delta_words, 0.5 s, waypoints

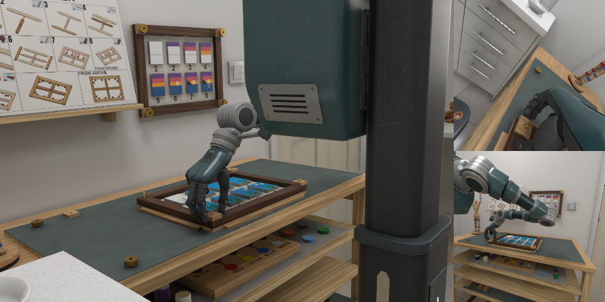R -45 304 874, 0 100 0, -70 0 -71, 40, tips 15 18 125, 24 73 126, 7 73 125, -10 42 59, -22 41 54. Base. Camera 357, -1 19 98, 100 4 0

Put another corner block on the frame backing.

R left 7 up 14 away 2 cw 2 open 1t500499499i500500500m499501500r500499506l500499505 B500500500
